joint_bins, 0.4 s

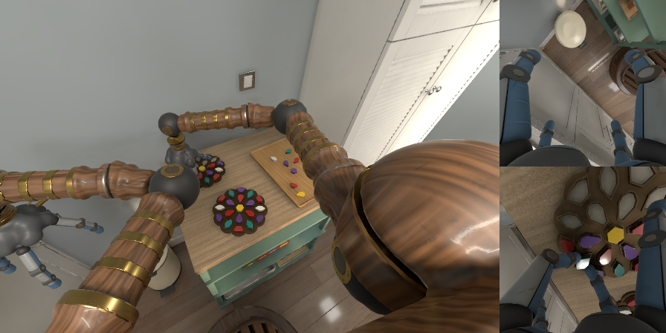R joints 31 83 -97 86 83 -82 -147, 750 -114 34, 0 0 -100, -92 -40 0, 19, tips 0 -19 178, 139 0 164, 0 19 179, -139 0 163. L joints -45 79 87 116 -81 -97 20, 604 328 119, 0 0 -100, 0 -100 0, 195, tips 0 110 179, 110 0 179, 0 -110 179, -110 0 179. Torso joints 344. Base. Head -32 46. Camera 107 -44 709, 59 -37 -72, -53 -85 0

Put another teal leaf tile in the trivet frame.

128 127 128 128 127 128 128 21 128 128 128 128 128 128 128 128 128 128 128 128 128 128 128 128 128 128 128 255 128 128 128 128 128 128 128 128 128 128 128 128 128 128 128 128 128 128
